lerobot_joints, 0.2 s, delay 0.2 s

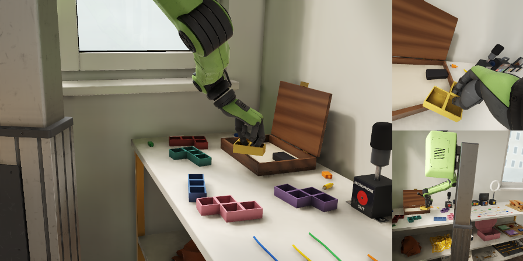R joints -29 43 98 -80 127, 239 -512 830, 13 -8 -99, -28 -96 4, 2, tips 15 38 124, 24 54 125, 7 55 125, -10 42 56. Torso joints 838. Base. Camera -855 -463 1154, 96 9 -25, 10 -100 2
{"j1.pos": -29.0, "j2.pos": 42.5, "j3.pos": 98.2, "j4.pos": -79.6, "j5.pos": 126.8, "grip.pos": 2, "thumb_x.pos": 15.2, "thumb_y.pos": 38.0, "thumb_z.pos": 124.2, "index_x.pos": 24.0, "index_y.pos": 54.3, "index_z.pos": 125.4, "middle_x.pos": 6.8, "middle_y.pos": 55.0, "middle_z.pos": 125.1, "ring_x.pos": -10.1, "ring_y.pos": 42.2, "ring_z.pos": 55.9, "t1.pos": 837.9, "forward.pos": 0.0, "left.pos": 0.0, "turn_left.pos": 0.0}

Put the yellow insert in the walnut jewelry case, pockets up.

{"j1.pos": -33.0, "j2.pos": 48.2, "j3.pos": 94.3, "j4.pos": -62.1, "j5.pos": 118.8, "grip.pos": 0, "thumb_x.pos": 17.0, "thumb_y.pos": 51.4, "thumb_z.pos": 119.8, "index_x.pos": 21.7, "index_y.pos": 47.2, "index_z.pos": 122.7, "middle_x.pos": 5.5, "middle_y.pos": 49.0, "middle_z.pos": 121.8, "ring_x.pos": -10.0, "ring_y.pos": 41.8, "ring_z.pos": 56.6, "t1.pos": 838.0, "forward.pos": 0.0, "left.pos": 0.0, "turn_left.pos": 0.0}
